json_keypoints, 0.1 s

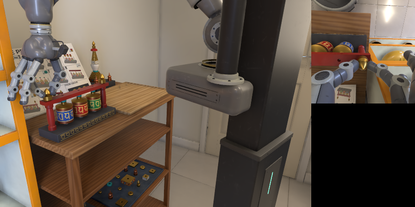R 400 454 172, -1 5 -100, -32 95 5, 15, tips 0 -21 175, 30 94 176, 0 18 177, -30 95 176. Base. Camera -381 669 396, 71 -62 -34, -65 -76 2
{"arm": {"points": [401.5, 448.2, 291.7, 405.9, 437.9, 170.9, 394.8, 471.1, 172.7], "thumb": [0.0, -20.8, 175.4], "index": [30.3, 94.4, 175.8], "middle": [0.0, 17.6, 177.4], "ring": [-30.3, 94.7, 176.2]}, "base": [0.0, 0.0, 0.000]}

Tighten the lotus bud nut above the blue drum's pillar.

{"arm": {"points": [400.9, 448.5, 292.3, 405.7, 436.8, 171.5, 393.9, 472.8, 173.5], "thumb": [0.0, -23.0, 175.5], "index": [30.3, 94.5, 175.7], "middle": [0.0, 19.8, 177.6], "ring": [-30.3, 95.1, 176.1]}}
